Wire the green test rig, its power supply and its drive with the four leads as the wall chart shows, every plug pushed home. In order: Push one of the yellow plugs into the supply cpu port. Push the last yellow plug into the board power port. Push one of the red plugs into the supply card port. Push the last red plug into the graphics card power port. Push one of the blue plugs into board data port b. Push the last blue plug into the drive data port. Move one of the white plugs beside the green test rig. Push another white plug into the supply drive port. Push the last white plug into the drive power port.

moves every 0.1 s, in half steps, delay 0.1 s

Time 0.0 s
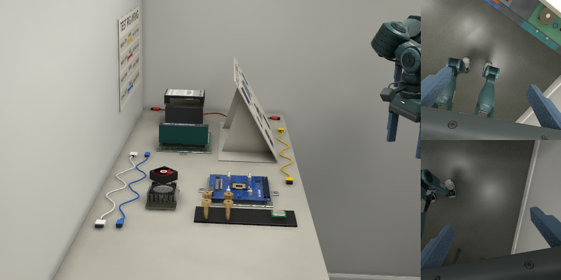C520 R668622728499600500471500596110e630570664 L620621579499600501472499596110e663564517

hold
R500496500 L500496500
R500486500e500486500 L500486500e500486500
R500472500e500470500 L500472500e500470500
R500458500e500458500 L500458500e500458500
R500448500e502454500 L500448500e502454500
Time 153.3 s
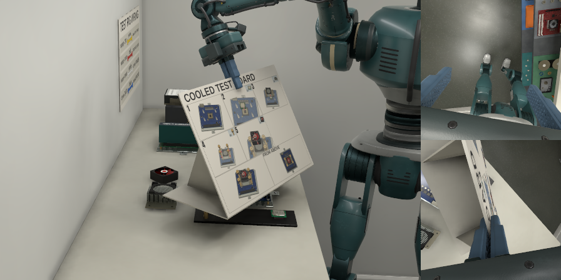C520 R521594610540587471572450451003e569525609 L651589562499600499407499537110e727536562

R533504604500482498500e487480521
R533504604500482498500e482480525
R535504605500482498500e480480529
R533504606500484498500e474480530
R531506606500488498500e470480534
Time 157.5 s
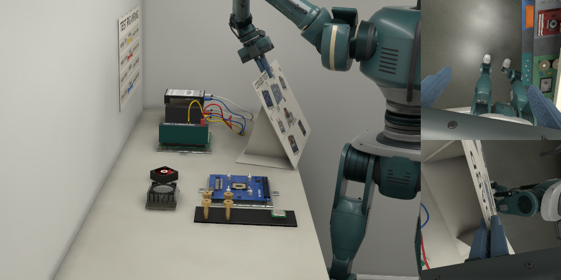C520 R553616733548587484583450476003e527527678 L651589562499600499407499537110e727536562

hold
R492498503502498496500
R482498507502496496500
R471500512502494498500
R463500516502494500500
R461500515504492500500e490514497
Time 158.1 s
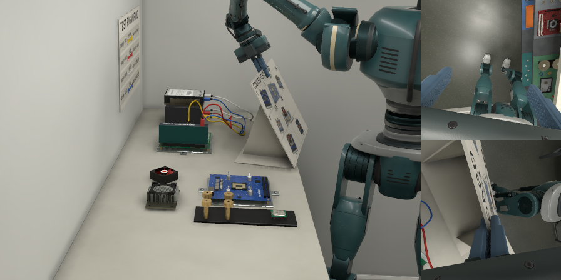C520 R548616735549586486584449479003e526528679 L651589562499600499407499537110e727536562

R461500515504492498500e484524493
R459500517504492498500e484524497
R459500517504494498500e490518501
R461500517504494500500e494512504
R467500516506494500500e494512504
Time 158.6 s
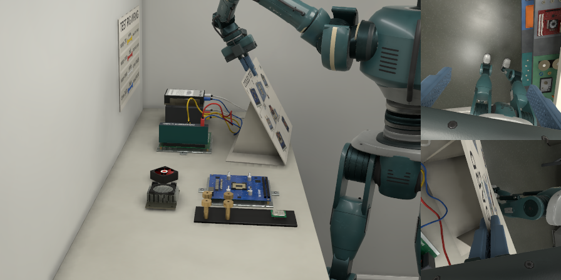C520 R538616738550586489585449485003e524533679 L651589562499600499407499537110e727536562

R475500510e496508502
R484500507506498498500e496506502
R492500503e498504500
Re498502498
R500500502
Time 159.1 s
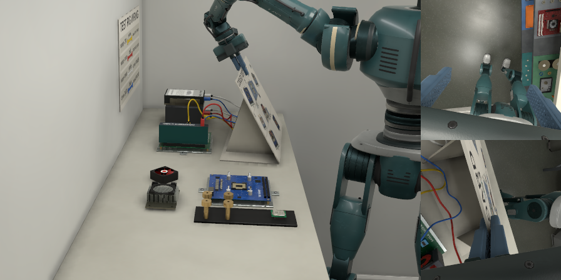C520 R533616740550586492585449488003e523534680 L651589562499600499407499537110e727536562

hold
R500500502502500500537
hold
hold
hold
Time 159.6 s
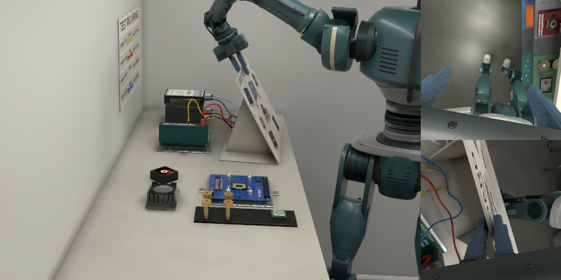C520 R533616740550586492585449488020e523534680 L651589562499600499407499537110e727536562

hold
hold
R498498500
R490482501
R480464505
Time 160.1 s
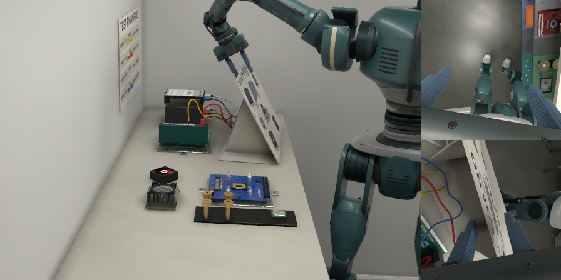C520 R532615740550586492585449488040e523534680 L651589562499600499407499537110e727536562

R472450504
R470444498
R481444479
R495448456500500500520
R506454438
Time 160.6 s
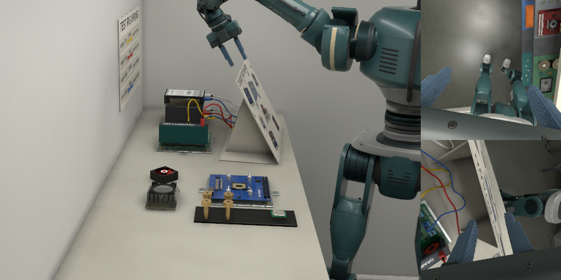C520 R526602738550586492585449488040e526528674 L651589562499600499407499537110e727536562

R512462433e518468437
R514474445e515478447
R511484461e512484465
R505492480e507492482
Re500498496
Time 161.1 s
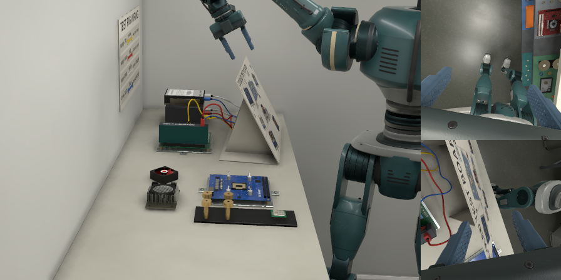C520 R529594725550586493585450488060e530523663 L651589562499600499407499537110e727536562

hold
hold
R500500500
hold
hold
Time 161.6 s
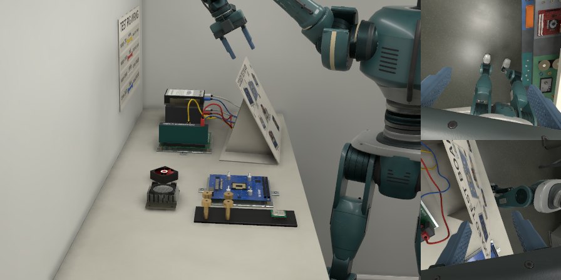C520 R529594724550586492585449488060e530522662 L651589562499600499407499537110e727536562

hold
hold
hold
hold
hold
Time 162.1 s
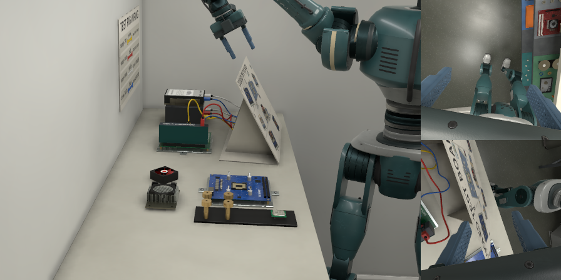C520 R529594724550586492585449488060e530522662 L651589562499600499407499537110e727536562

done
